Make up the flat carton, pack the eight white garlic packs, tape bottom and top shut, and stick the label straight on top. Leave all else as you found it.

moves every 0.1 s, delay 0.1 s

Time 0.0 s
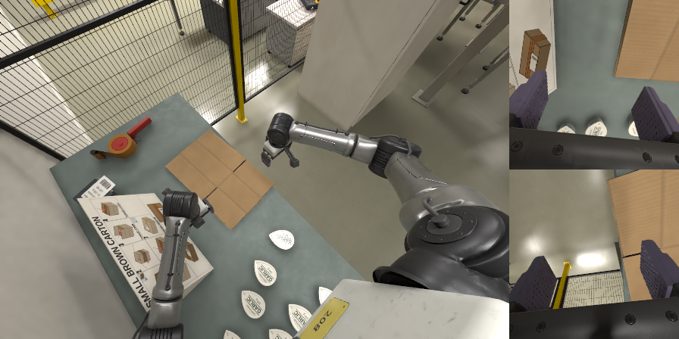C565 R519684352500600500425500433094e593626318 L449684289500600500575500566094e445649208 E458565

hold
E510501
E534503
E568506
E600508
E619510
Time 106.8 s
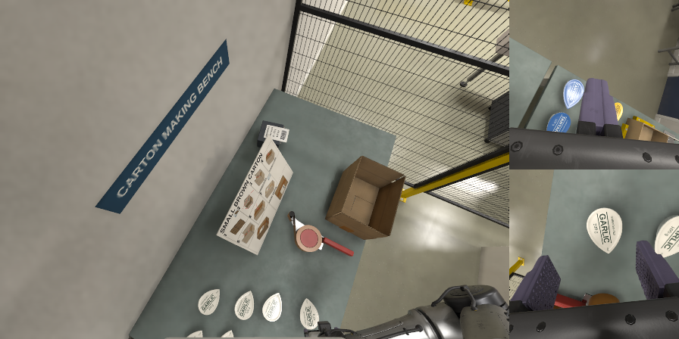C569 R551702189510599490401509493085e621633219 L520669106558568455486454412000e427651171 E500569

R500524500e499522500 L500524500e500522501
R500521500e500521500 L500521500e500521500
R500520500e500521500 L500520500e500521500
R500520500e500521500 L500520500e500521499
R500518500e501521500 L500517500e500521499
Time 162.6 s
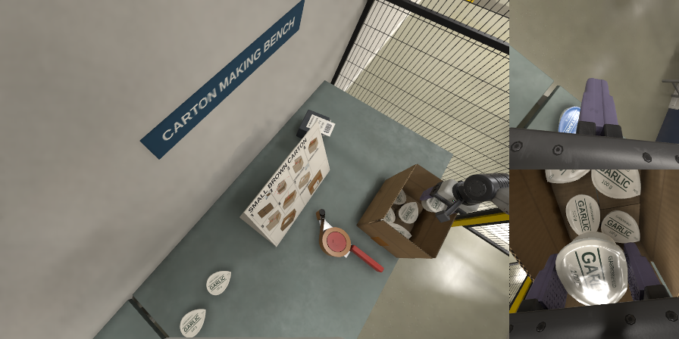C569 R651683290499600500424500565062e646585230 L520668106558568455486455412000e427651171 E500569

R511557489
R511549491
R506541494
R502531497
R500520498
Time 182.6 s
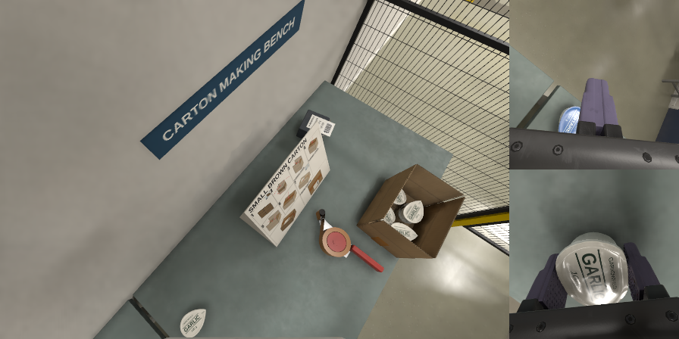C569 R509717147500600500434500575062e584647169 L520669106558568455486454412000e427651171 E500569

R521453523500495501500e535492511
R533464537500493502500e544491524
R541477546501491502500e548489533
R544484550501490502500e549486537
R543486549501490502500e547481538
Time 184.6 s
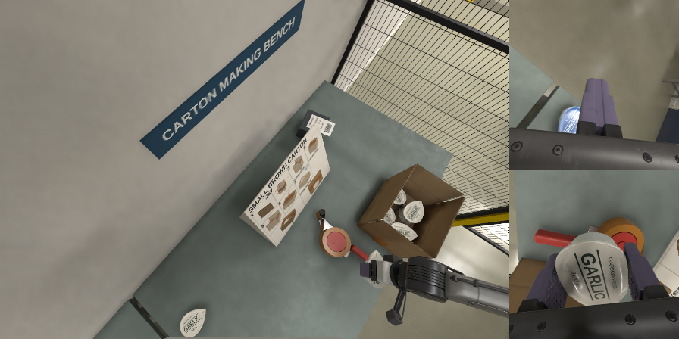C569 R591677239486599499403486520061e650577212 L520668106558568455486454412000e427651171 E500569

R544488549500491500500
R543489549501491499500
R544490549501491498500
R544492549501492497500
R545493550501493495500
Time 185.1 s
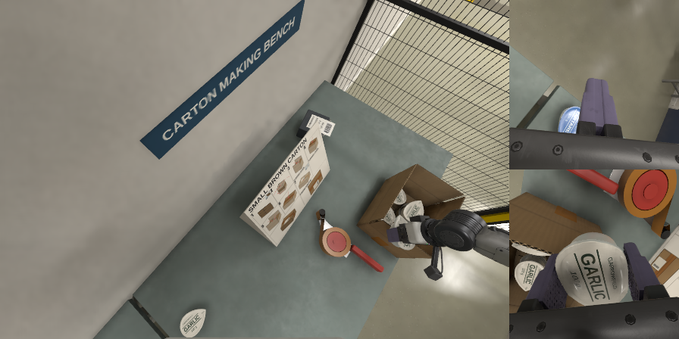C569 R614672264487599497401487505061e651571212 L520668106558568455486454412000e427651171 E500569

R545494550502493494500
R545495550502493494500
R545496550502493494500
R540506546501493494500
R533526537501495495500e489527530
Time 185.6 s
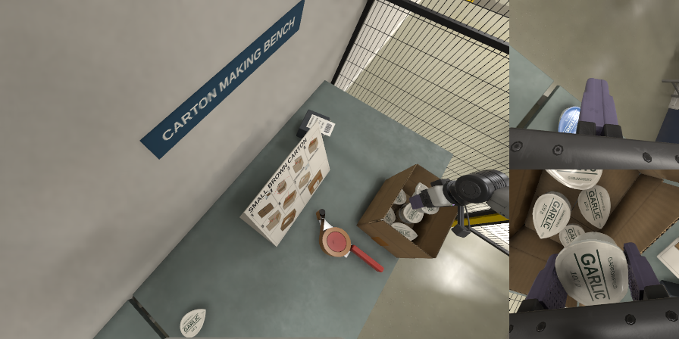C569 R639670293497600499400497491061e648581223 L520668106558568455486455412000e427651171 E500569

R520546523501497497500
R509559510
R505562507
R508555515
R509546520
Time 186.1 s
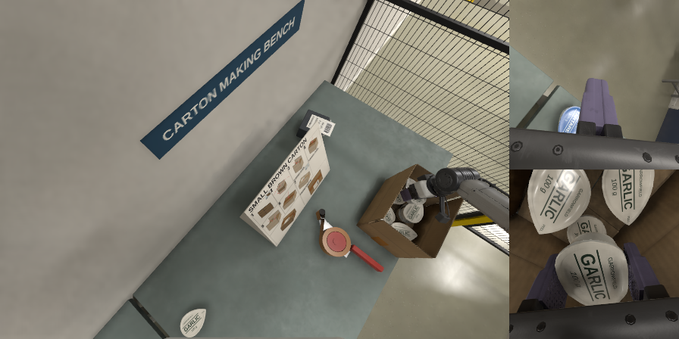C569 R646694301499600500401499488061e642596234 L520669106558568455486454412000e427651171 E500569

R507542515
R503537506
R500527501
R500515500
R501506500
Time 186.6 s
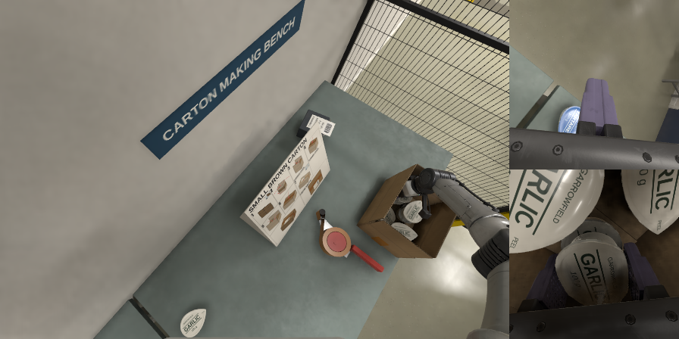C569 R648712306499600500401499488061e628613246 L520669106558568455486454412000e427651171 E500569

hold
hold
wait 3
R500500500500499500514
hold
hold
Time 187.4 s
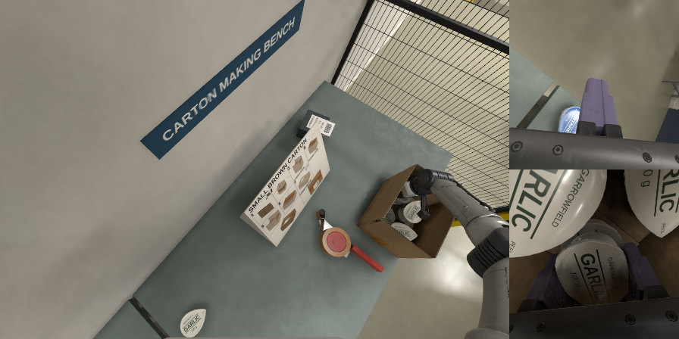C569 R648713306500600500401500487061e627614247 L520669106558568455486454412000e427651171 E500569

hold
hold
hold
hold
hold
R500494500
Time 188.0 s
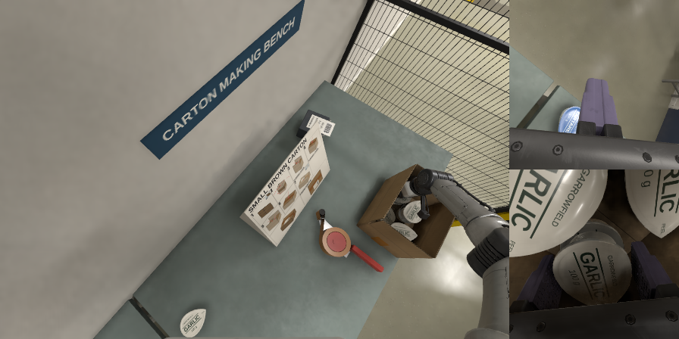C569 R648713306500600500401500487075e627614247 L520669106558568455486454412000e427651171 E500569

R500485500
R499472495
R493461485e533463476
R491451480
R492443482
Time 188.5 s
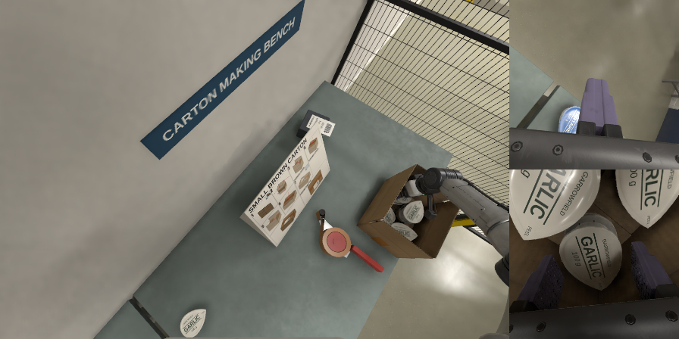C569 R646699302500600501401500487075e639600237 L520668106558568455486454412000e427651171 E500569

R491440488499501500500
R486442491499503500500
R472456488499505501500
R455477481500508501500
R443494476500510501500
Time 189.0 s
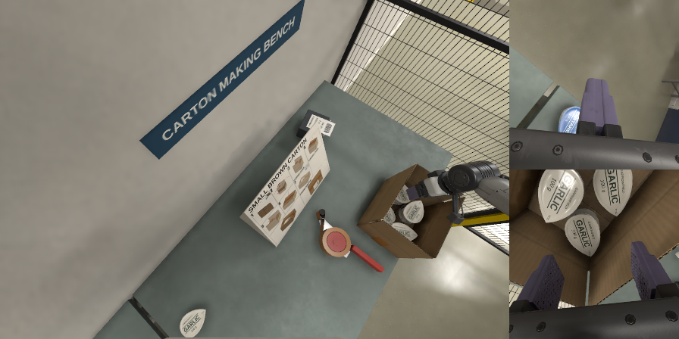C569 R640674296501600500400501491075e647585227 L521668106558568455486454412000e427651171 E500569

R439501474500511501500
R439502474499511501500
R439503474499511501500
R439504475500511500500
R439505475500511500500e494517510
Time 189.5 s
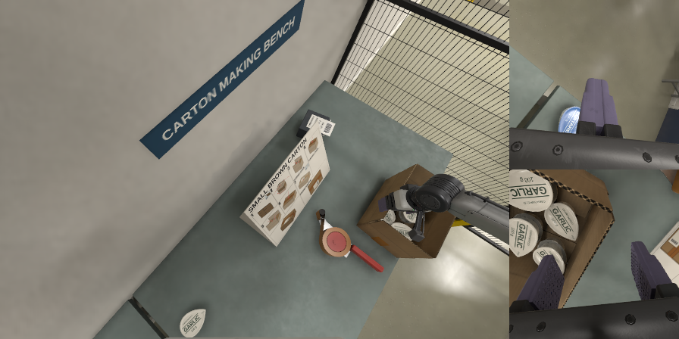C569 R609672284500600500401500510075e647585224 L521668106558568455486454412000e427651171 E500569

R440506474500511501500e491521513
R441507475500511501500e488527515
R441510474499511500500
R441512475499511500500
R441513475500511500500
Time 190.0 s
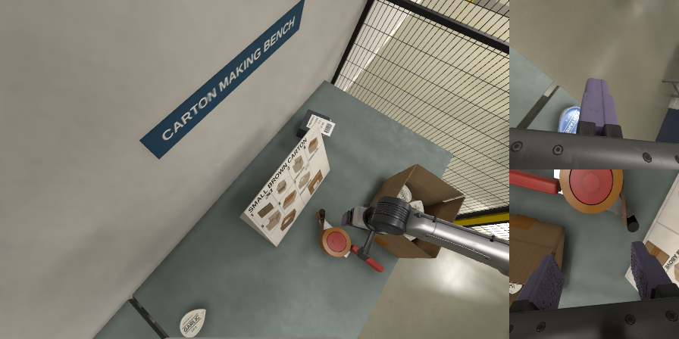C569 R578676270500600500404500530075e642597231 L521668106558568455486454412000e427651171 E500569

R441513475500511501500
R441513475500511501500
R442513475500511500500e461547511
R441514475500511500500e456547509
R442513476500511500500e452546505
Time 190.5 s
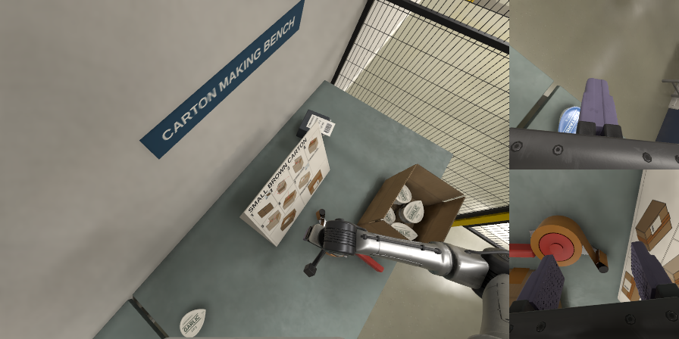C569 R548683257500600500412500548075e626622238 L520668106558568455486454412000e427651171 E500569

R442513475500511500500e449544499
R441513475500511500500e446541495
R442514475500510500500e444537492
R442513475500510500500e444534489
R442513475500511500500e443529486
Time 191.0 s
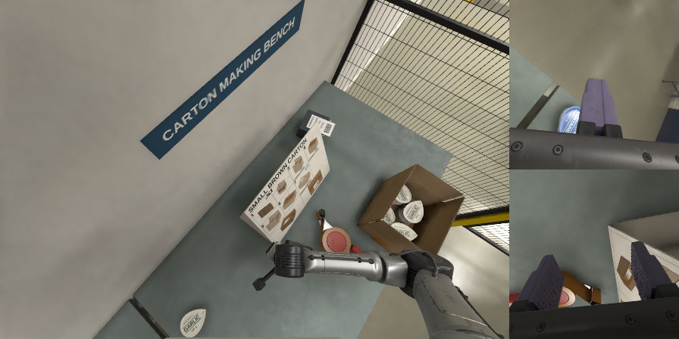C569 R515691244500600500425500566075e593648236 L520669106558568455486454412000e427651171 E500569

R442513475500511501500e442525484
R442513475500510501500e443520482
R442513475500510500500e442516480
R442512475500511500500e443511479
R443512475500511501500e445507479
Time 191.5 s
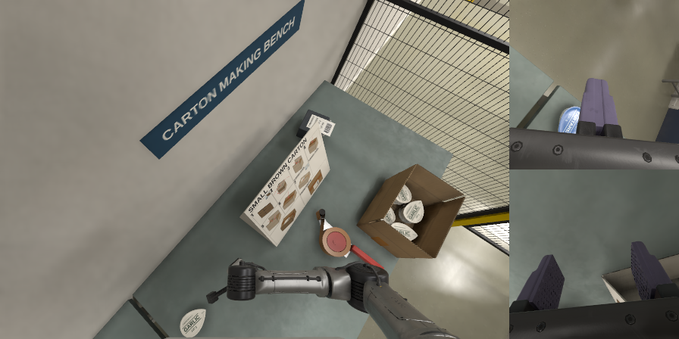C569 R484698231501600500439500579075e562657226 L521668106558568455486454412000e427651171 E500569

R452510479500509501500
R465507485500506500500
R480504492500503500500
R492502497
hold
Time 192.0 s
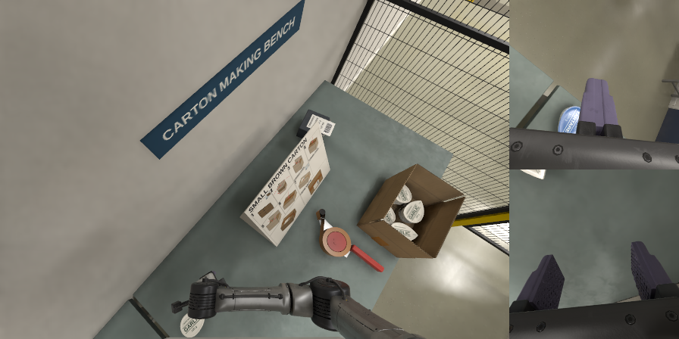C569 R465701223500600500449500586075e547658220 L520668106558568455486454412000e427651171 E500569

hold
hold
B497503503
B488510513
B475520526
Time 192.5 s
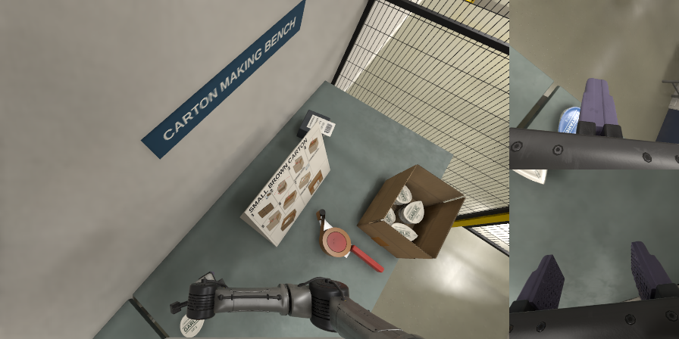C569 R465702223500600500448500586075e547658220 L521669106558568455486455412000e427651172 E500569

B465530538
B460536544
B461537544
B467532538
B477523527
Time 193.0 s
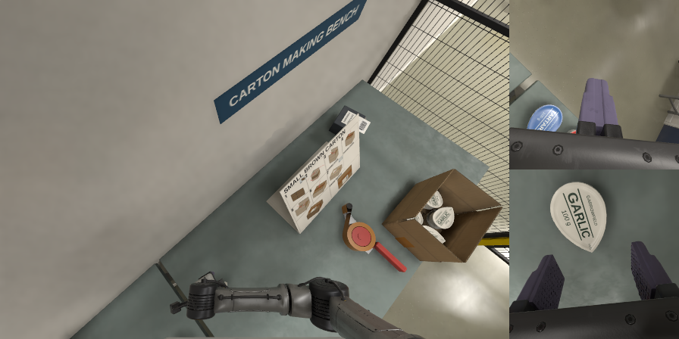C569 R465702222500600500448500586075e549658221 L520668106558568455486454412000e428651174 E500569

R502500502 B490511513
hold
hold
R501500500500501500500
R499500498
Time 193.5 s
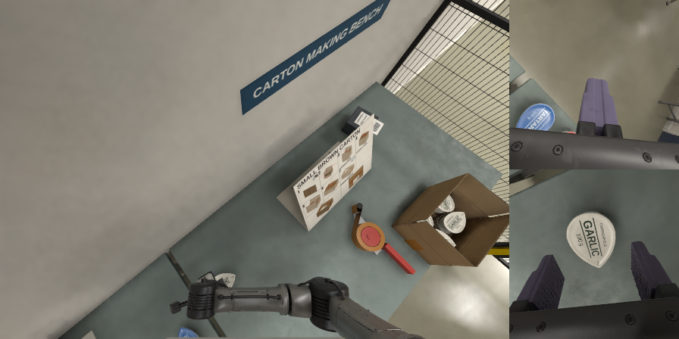C569 R465702223500600500449500586075e546658220 L521669106558568455486454412000e427651171 E500569

L499500500
hold
hold
hold
R502509500500499500515
